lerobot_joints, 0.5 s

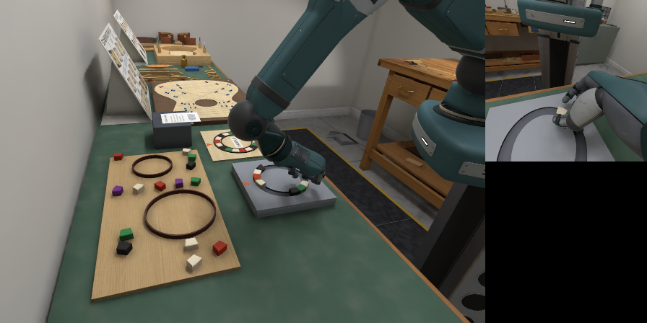R joints -32 53 92 82 -132, 388 165 54, -3 -55 -84, -100 7 -2, 17, tips 15 24 124, 15 69 125, 7 43 73. Torso joints 681. Base. Camera 376 766 429, 23 -83 -51, -95 -31 6
{"j1.pos": -32.3, "j2.pos": 53.2, "j3.pos": 91.6, "j4.pos": 82.4, "j5.pos": -131.9, "grip.pos": 18, "thumb_x.pos": 14.9, "thumb_y.pos": 23.7, "thumb_z.pos": 124.2, "index_x.pos": 15.4, "index_y.pos": 68.9, "index_z.pos": 125.4, "middle_x.pos": 6.6, "middle_y.pos": 43.1, "middle_z.pos": 73.0, "t1.pos": 680.6, "forward.pos": 0.0, "left.pos": 0.0, "turn_left.pos": 0.0}

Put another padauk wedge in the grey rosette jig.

{"j1.pos": -27.2, "j2.pos": 52.8, "j3.pos": 81.0, "j4.pos": 75.1, "j5.pos": -97.4, "grip.pos": 18, "thumb_x.pos": 15.0, "thumb_y.pos": 23.6, "thumb_z.pos": 124.2, "index_x.pos": 15.6, "index_y.pos": 68.8, "index_z.pos": 125.4, "middle_x.pos": 6.5, "middle_y.pos": 43.1, "middle_z.pos": 73.2, "t1.pos": 680.5, "forward.pos": 0.1, "left.pos": 0.0, "turn_left.pos": 0.0}
